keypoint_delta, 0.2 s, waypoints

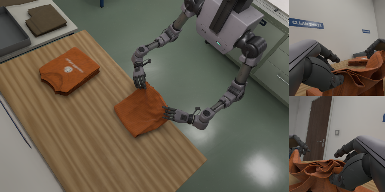R 203 1228 862, 39 60 -70, -27 -65 -71, 21, tips 15 38 124, 25 96 127, 5 52 128, -13 69 122, -33 70 110. L 352 1228 689, -63 60 49, 74 65 17, 13, tips 17 -44 123, 25 -93 128, 5 -51 127, -13 -69 122, -37 -91 108. Base. Camera 1362, 14 84 53, 99 -16 0

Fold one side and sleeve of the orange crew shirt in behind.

R484479490507487495511509515t500509497i501500500m500491496r500501500l500500500 L485479489497488507516508509t500492497i501498499m500508496r500500500l500501501
